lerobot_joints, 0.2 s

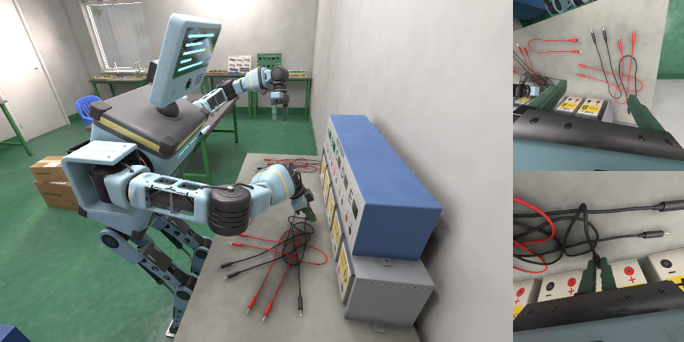R joints 117 15 -102 87 57 -69 81, 625 -34 844, 51 1 -86, -1 100 1, 10. L joints 153 73 -105 91 118 -97 1, 476 423 1069, 4 -34 -94, 38 88 -30, 110. Torso joints 379. Base. Camera 529 -728 1444, -13 85 -51, 99 14 -3
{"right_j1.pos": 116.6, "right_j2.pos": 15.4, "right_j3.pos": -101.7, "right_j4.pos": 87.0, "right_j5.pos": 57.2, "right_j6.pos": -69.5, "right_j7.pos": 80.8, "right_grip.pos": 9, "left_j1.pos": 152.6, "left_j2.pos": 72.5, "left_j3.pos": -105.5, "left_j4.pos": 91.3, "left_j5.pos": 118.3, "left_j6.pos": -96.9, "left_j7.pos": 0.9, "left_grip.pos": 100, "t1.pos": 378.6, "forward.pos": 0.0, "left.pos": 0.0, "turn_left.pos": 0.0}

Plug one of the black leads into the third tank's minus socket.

{"right_j1.pos": 116.5, "right_j2.pos": 15.1, "right_j3.pos": -101.7, "right_j4.pos": 86.0, "right_j5.pos": 56.7, "right_j6.pos": -69.1, "right_j7.pos": 80.5, "right_grip.pos": 0, "left_j1.pos": 152.6, "left_j2.pos": 72.5, "left_j3.pos": -105.5, "left_j4.pos": 91.3, "left_j5.pos": 118.3, "left_j6.pos": -96.9, "left_j7.pos": 0.8, "left_grip.pos": 100, "t1.pos": 378.6, "forward.pos": 0.0, "left.pos": 0.0, "turn_left.pos": 0.0}
